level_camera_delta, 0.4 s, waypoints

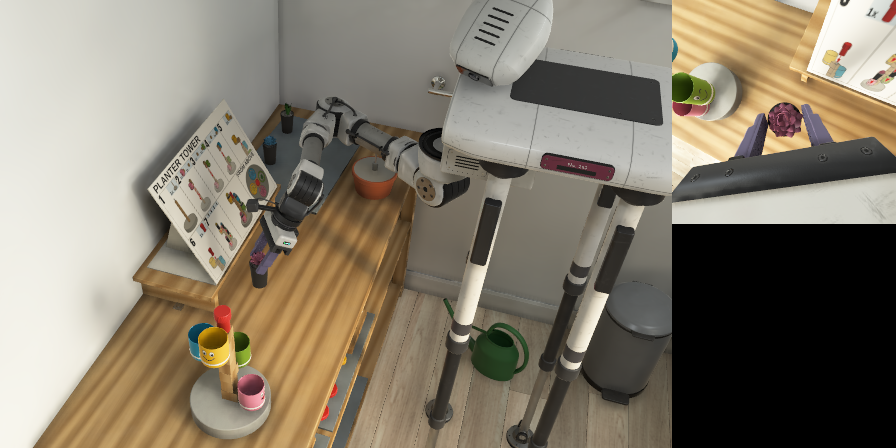R -137 1179 1219, -47 87 -16, -32 0 95, 48. Base. Camera 2164, 2 66 75, 100 -4 0

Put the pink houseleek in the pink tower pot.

R543506356500549500494 B500500500
